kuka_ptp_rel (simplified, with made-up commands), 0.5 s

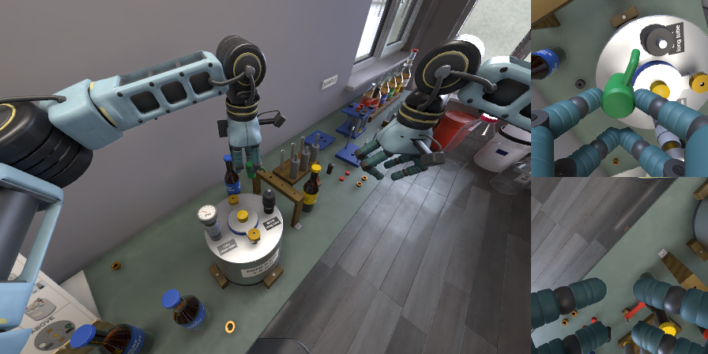R joints 118 61 -99 107 -72 101 139, 436 -261 1071, 0 0 -100, 2 100 0, 16, tips 18 -16 109, 19 17 109, -19 16 109, -19 -16 109. L joints 105 20 -86 84 -79 103 -97, 478 50 1064, 1 5 -100, -95 -30 -2, 20, tips 19 17 130, 19 -19 131, -19 -5 131, -19 6 131. Torso joints 667. Base. Head 0 45. Camera 135 -2 1370, 70 0 -71, 0 -100 0

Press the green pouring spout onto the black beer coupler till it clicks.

R: PTP_REL {A1 -0.16, A2 0.05, A3 -0.11, A4 0.10, A5 -0.15, A6 -0.21, A7 0.00}
R: GRIP(16.9)
L: PTP_REL {A1 1.37, A2 -3.80, A3 0.06, A4 0.51, A5 0.54, A6 -2.47, A7 -36.17}
L: GRIP(5.2)
SET_torso({t1 1.7})
